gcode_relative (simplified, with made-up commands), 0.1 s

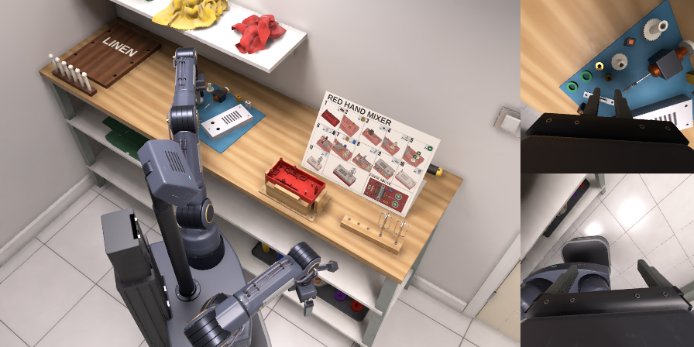R 295 -240 67, 0 1 -100, -1 -100 -1, 110. L 174 679 63, 0 0 -100, 98 -17 0, 25. Base. Camera 17 -838 1484, 17 60 -79, 95 -30 -2

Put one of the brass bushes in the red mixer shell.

T2 G91 G1 X-0.8 Y2.0 Z-6.3 A-0.2 B0.1 C0.6 S25.1
